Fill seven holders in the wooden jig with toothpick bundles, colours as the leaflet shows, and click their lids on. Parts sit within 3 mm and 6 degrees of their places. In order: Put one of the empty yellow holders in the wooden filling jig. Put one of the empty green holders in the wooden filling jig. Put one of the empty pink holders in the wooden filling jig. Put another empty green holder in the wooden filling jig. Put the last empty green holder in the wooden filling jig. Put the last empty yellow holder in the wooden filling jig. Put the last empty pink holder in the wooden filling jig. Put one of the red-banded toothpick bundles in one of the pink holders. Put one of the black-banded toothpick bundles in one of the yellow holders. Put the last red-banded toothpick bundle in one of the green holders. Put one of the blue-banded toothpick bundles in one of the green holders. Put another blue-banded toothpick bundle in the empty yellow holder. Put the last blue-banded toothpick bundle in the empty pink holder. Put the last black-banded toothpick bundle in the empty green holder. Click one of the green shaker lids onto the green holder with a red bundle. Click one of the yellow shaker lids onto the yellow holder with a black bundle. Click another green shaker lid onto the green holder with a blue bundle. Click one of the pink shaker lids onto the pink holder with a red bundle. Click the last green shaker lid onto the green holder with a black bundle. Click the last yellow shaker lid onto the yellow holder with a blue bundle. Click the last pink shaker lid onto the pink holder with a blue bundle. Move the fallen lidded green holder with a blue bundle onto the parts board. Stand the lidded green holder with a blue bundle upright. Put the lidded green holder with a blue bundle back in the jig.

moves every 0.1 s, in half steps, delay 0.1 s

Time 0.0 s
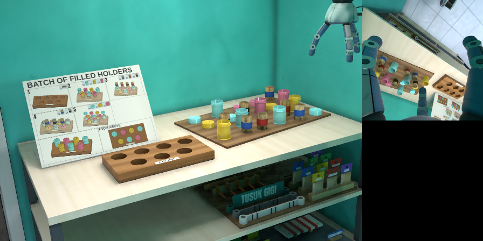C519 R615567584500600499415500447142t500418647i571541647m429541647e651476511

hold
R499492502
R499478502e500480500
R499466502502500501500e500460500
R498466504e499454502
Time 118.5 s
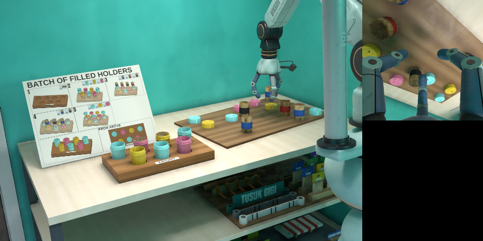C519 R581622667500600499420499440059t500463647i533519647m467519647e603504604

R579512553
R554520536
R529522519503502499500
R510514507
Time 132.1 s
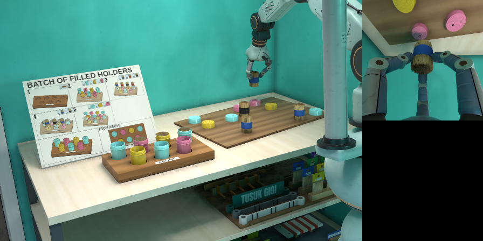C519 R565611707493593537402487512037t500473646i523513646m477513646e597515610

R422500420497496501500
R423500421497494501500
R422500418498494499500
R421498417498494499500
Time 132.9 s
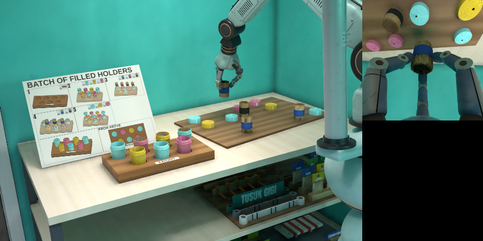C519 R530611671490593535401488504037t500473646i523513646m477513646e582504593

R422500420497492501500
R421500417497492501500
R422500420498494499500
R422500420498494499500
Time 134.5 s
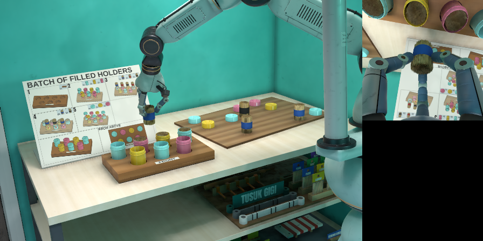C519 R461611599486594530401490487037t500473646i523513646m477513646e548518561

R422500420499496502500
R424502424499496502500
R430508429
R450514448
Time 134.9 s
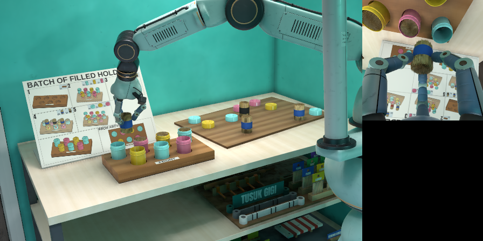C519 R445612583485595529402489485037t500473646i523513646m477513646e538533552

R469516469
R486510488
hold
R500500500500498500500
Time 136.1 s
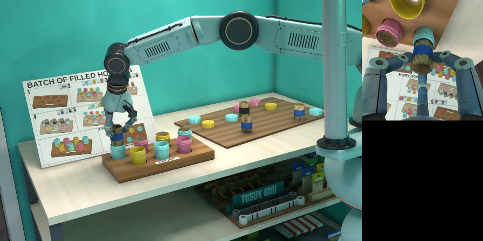C519 R441620578484594530402489483037t500473646i523513646m477513646e535542549

R500526500
R500524500
R500520500
R500512500
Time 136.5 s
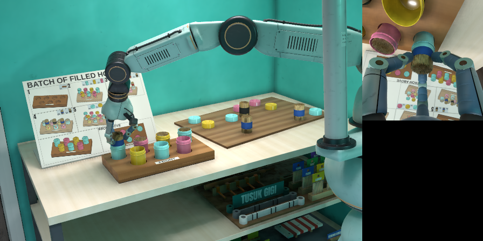C519 R441625578484594530402489484037t500473646i523513646m477513646e535545549

R500506500
hold
hold
R500498500
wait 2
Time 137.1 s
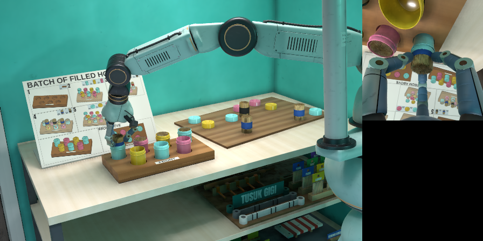C519 R441626578484594530402489484037t500473646i523513646m477513646e535545549

R500498500t500507498i492494497m507495498
R500494500t500499500i499500500m501500500
R504484502t500498500i502501500m498501500
R513474506t500496500i503502500m497502500
R539474520498500499500t500491500i509505500m492505500
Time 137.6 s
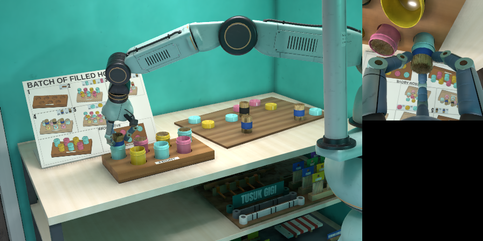C519 R442623578484594530402489483041t500471647i525514647m475514646e536541550

R567478536t500492500i508505500
R588488547495500497500
R598496550493500496500
R599500552494500495500
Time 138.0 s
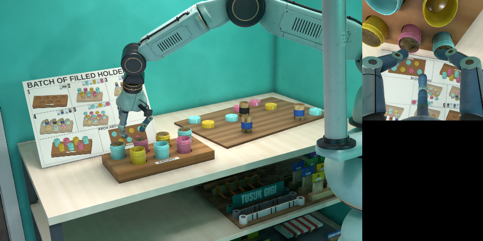C519 R457620586485595527402489484058t500463647i532518647m468518646e545519557

R599500552492500494500
R601500553490500493500
R601500553490500493500
R599500552490500493500
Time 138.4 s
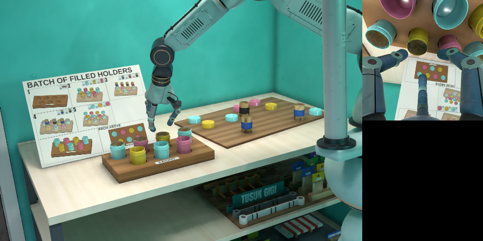C519 R479620597488597522402491484059t500462647i533519647m468519646e556507565

R596500553490500493500
R596500553488500492500
R599500552488500492500
R599500552490500493500
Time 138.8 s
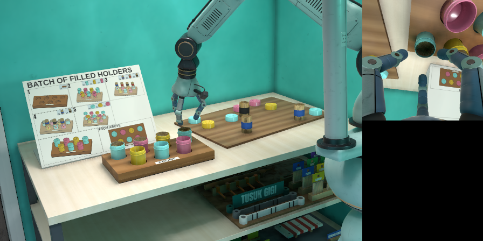C519 R501620609492599514401495484059t500462647i533519647m468519646e567500573

R601500553490500493500
R601500553490500493500
R596500553492500494500
R599502552492500494500
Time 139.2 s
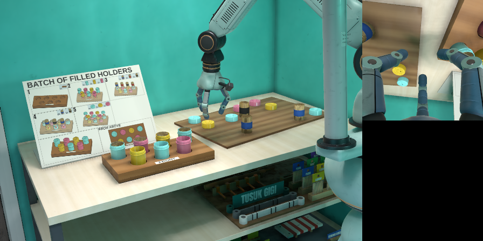C519 R523620620496600506401497484059t500462647i533519647m468519646e577496580

R597502551493500496500
R596510550495500497500
R585520545496500496500
R554526530
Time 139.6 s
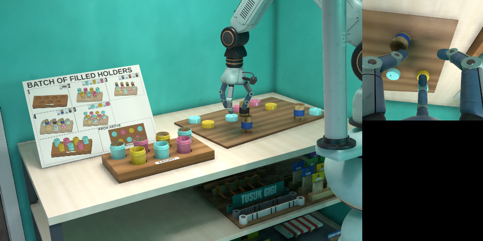C519 R544621631498600501401498484059t500462647i533519647m468519646e586495587

R527528514
R511518505
hold
hold
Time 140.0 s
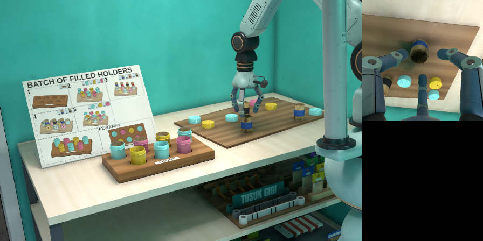C519 R550626634499600500401500484059t500462647i533519647m468519646e586497589

hold
R504514500t500505500i496498500m504498500
R511528501
R508530502t500505500i496498500m504498500
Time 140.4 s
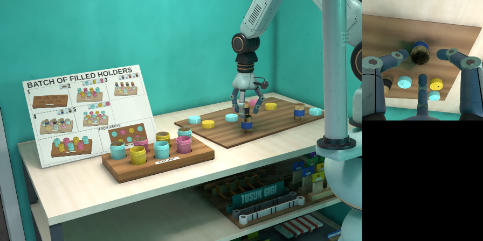C519 R551629634500600500401500484053t500466647i530517647m470517646e586499591

R504520502t500505500i496498500m504498500
Rt500505500i496498500m504498500
Rt500505500i496498500m504498500
R500500500t500505500i496498500m504497500
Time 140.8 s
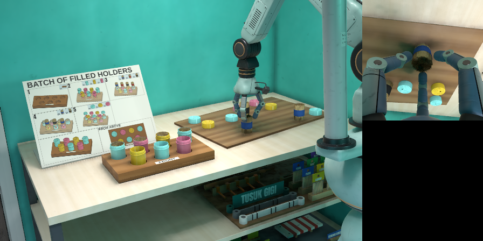C519 R552631634500600500401500484042t500472647i526515647m475515646e585500592

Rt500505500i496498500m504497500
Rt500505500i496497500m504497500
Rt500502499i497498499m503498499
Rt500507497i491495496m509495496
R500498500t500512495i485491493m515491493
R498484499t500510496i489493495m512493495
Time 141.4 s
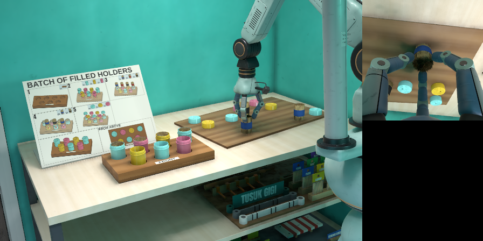C519 R552631634500600500401500484036t500475647i523513646m477513646e585500592

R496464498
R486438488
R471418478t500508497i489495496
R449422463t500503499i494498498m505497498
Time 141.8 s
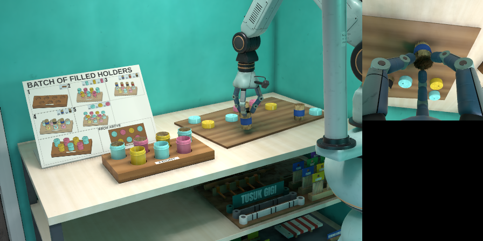C519 R549621633500600501401500484019t500483644i516508643m485509643e587493585

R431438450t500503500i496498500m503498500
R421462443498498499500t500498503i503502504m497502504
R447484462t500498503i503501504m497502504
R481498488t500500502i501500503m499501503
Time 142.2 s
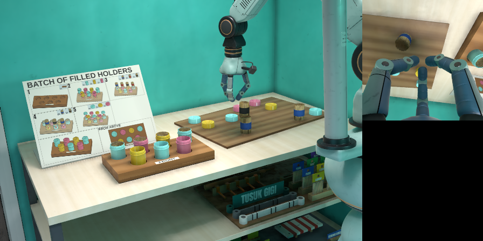C519 R535610622500600501401500483016t500483645i514508645m486508645e584490578

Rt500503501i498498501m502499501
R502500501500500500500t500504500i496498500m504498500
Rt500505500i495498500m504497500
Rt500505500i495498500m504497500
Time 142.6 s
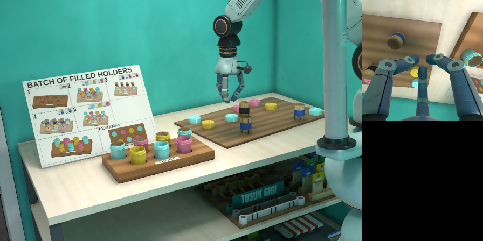C519 R534610622500600501401500483012t500486646i512507647m488507647e584490578

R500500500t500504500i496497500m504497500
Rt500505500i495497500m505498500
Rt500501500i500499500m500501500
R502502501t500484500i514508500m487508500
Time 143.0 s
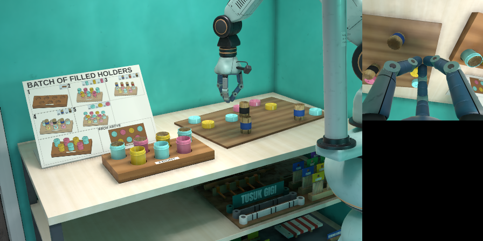C519 R534610622500600501401500483001t500492647i507504647m492505647e584490578

R504502502t500477500i524514500m476514500
R506504505t500475500i522513500m478512500
R510508507
R513512509
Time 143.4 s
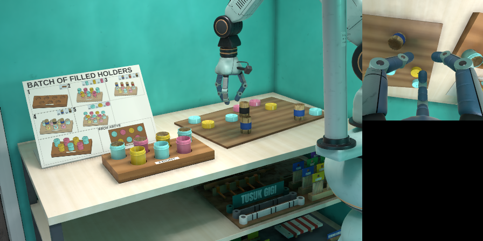C519 R535610622500600501401500483051t500467647i529517647m471517647e584490578

R518516513
R523520516
R527522518
R528522521
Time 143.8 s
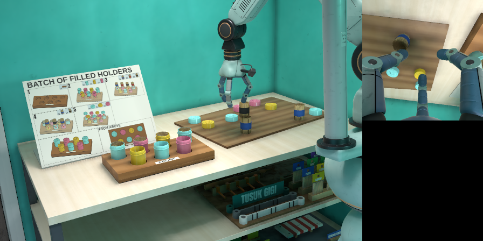C519 R540614625500600500401500483059t500463647i532519647m467519647e585492581

R529524522
R528526521
R528526521
R525524517
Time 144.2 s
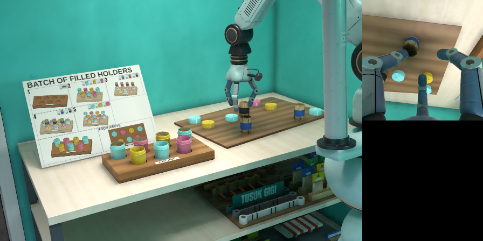C519 R546620630500600500401500483059t500463647i532519647m467519647e586494585

R520522514500502500500
R513520509
R510516507500500500500
R507512504
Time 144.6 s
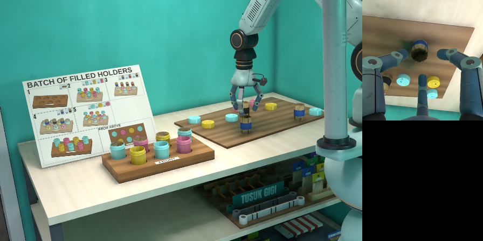C519 R550624633500600500401500484059t500463647i532519647m467519647e586496588

R502508501
R500504500
hold
hold
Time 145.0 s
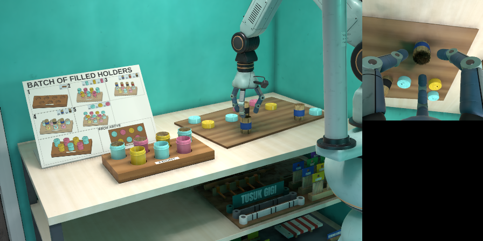C519 R550626633500600500401500484059t500463647i532519647m467519647e586497589

R502516501t500505500i495497500m505498500
R502530501
R502530501t500505500i495497500m505497500
R500520500t500505500i495497500m504497500
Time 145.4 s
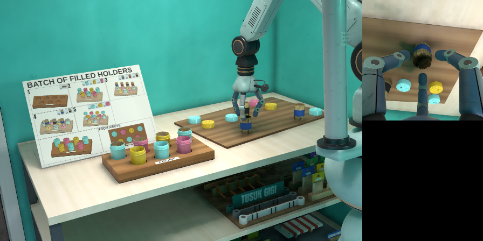C519 R551631633500600500401500484049t500467647i528516647m472517647e585500591

Rt500505500i495497500m504497500
Rt500505500i495497500m505497500
R500500500t500505500i495497500m505497500
Rt500505500i495497500m505497500
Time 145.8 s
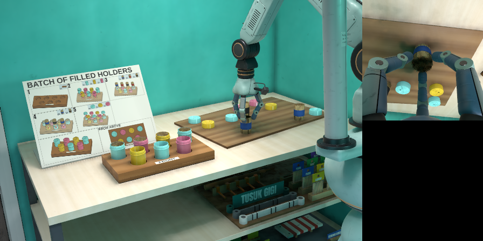C519 R551632633500600500401500484037t500473647i523513648m476514647e584500591

Rt500504499i495497498m505497498
Rt500508496i489494494m511494495
Rt500513494i483490491m517490491
R500498500t500513494i483490491
R500484500i483491492
R496464498
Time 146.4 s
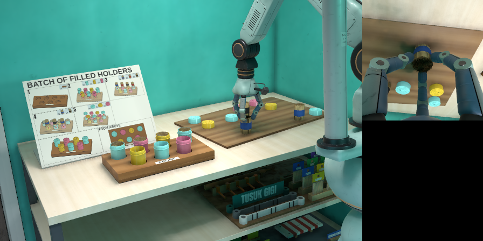C519 R551631633500600500401500484035t500474646i522512646m477513646e585499591

R485438490
R472418479
R451420464
R433440451
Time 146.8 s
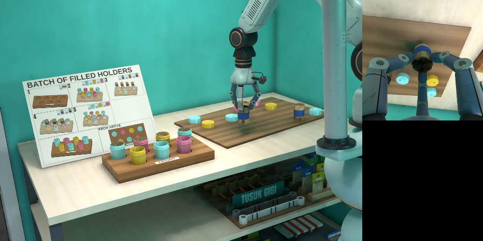C519 R546617630500600501401500484035t500475646i522512646m477513646e587492582

R420462442498498499500
R413480438
R410492434
R410498434499498502500
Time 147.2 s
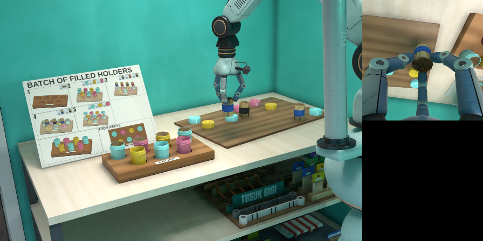C519 R529610617501600500401501483035t500475646i522512646m477513646e580491575

R410500434
R412498435
R412498435
R410498434
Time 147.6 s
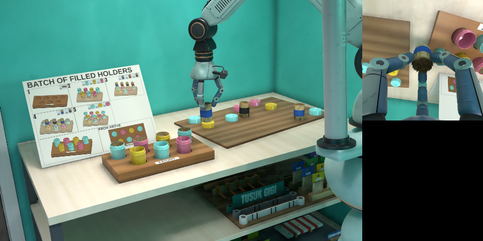C519 R509609602501600500402501482035t500475646i522512646m477513646e570496569

R412500435499498502500
R412500435
R412500435
R412500435
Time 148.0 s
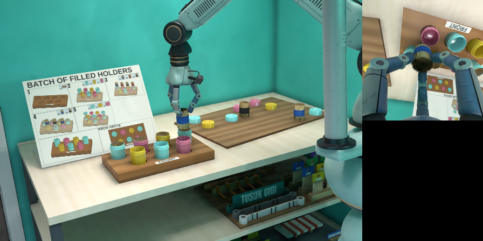C519 R489609588501600500402501481035t500475646i522512646m477513646e559503563

R410498434499498502500
R410498434
R412502435
R421508440
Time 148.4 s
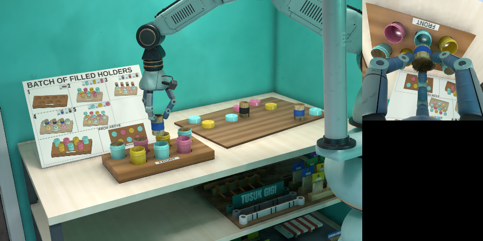C519 R469609574500600500402500481035t500475646i522512646m477513646e547516556

R445514459
R467516477
R487510491
Rm517492492
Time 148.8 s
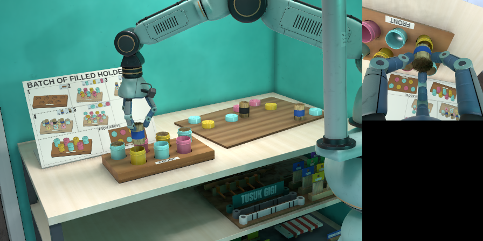C519 R459612566500600500402500481035t500475646i522512646m477513646e541525553

R500500500
hold
hold
R499506502502500501500
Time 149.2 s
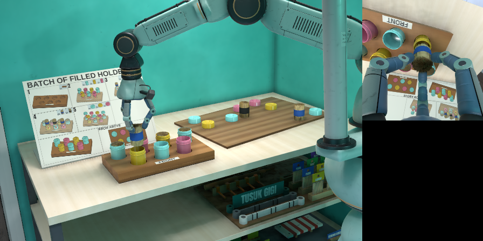C519 R459612566500600500402500481035t500475646i522512646m478513646e542525553

R499514502504500502500
R500522500
R500526500
R500534500
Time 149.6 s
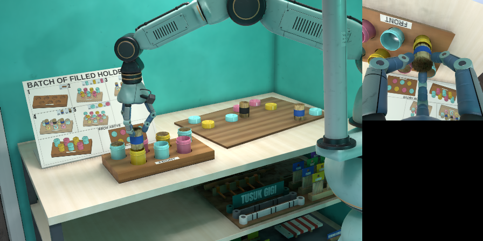C519 R459616566499600501402499481035t500475646i522512646m478513646e541526553

R500542500
R500542500
R500538500
R500528500
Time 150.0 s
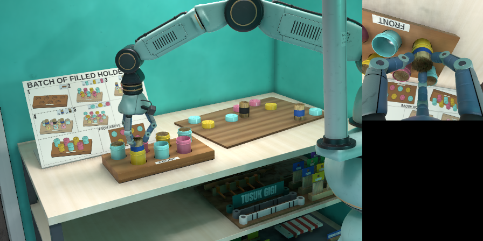C519 R459625566499600501402500481035t500475646i522512646m478513646e539531553

R500516500
R500506500
R500502500
hold
